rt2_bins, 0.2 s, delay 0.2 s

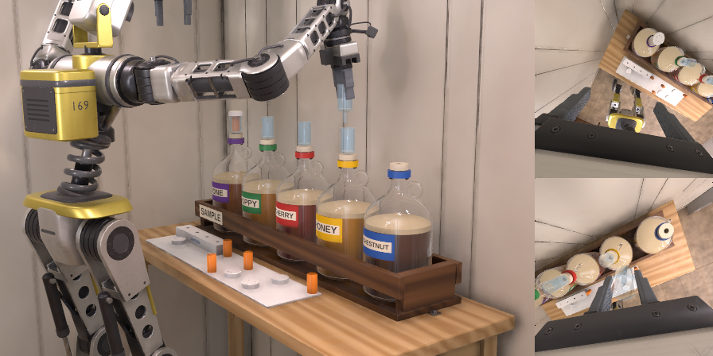R 367 -534 478, 15 -7 -99, -49 -87 -1, 37. L 427 123 671, 0 0 -100, 0 -100 0, 110. Base. Camera -1051 -1481 589, 75 63 -18, 64 -77 -1

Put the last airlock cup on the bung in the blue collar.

0 126 92 115 128 129 114 191 128 128 128 128 128 128 0 128 128 128
